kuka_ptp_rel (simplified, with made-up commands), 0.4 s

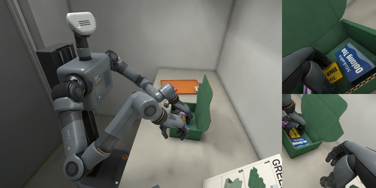R joints 17 40 -3 132 46 -92 14, 528 -224 1005, 8 4 -100, 91 40 8, 40, tips 17 19 124, 26 75 124, 6 75 124, -15 75 121. L joints 39 27 -50 104 16 -86 62, 591 25 870, 0 0 -100, -100 1 0, 45, tips 17 -17 124, 26 -79 125, 6 -80 125, -16 -80 121. Torso joints 621. Base. Camera 493 -674 1483, -18 83 -53, 98 20 -3

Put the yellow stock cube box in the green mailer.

R: GRIP(40.3)
L: PTP_REL {A1 0.01, A2 -0.01, A3 -0.01, A4 -0.08, A5 0.01, A6 0.06, A7 -0.01}
L: GRIP(54.3)
L: SET_thumb({thumb_x -1.3, thumb_y 19.9, thumb_z 2.2})
L: SET_index({index_x 1.6, index_y -14.1, index_z 1.0})
L: SET_middle({middle_x 0.0, middle_y -8.5, middle_z 0.5})
L: SET_ring({ring_x -0.1, ring_y -7.3, ring_z 0.2})
